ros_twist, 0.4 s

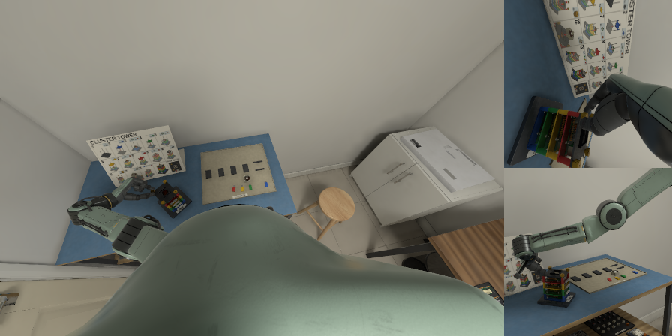R 545 419 155, 8 -72 -69, 99 11 0, 4, tips 18 39 149, 21 71 150, 8 54 76, -13 52 67. Base. Camera 97 -13 941, 52 -11 -85, -20 -98 0

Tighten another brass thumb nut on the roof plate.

twist: {linear: {x: 0.000, y: 0.000, z: 0.000}, angular: {x: 0.00, y: 0.00, z: 0.00}}
gripper: {position: 0.006}
thumb: {thumb_x: 0.004, thumb_y: -0.006, thumb_z: -0.001}
index: {index_x: 0.000, index_y: 0.007, index_z: -0.004}
middle: {middle_x: 0.000, middle_y: 0.000, middle_z: 0.000}
ring: {ring_x: 0.000, ring_y: 0.000, ring_z: 0.000}
cmd_vel: {linear: {x: 0.000, y: 0.000}, angular: {z: 0.000}}
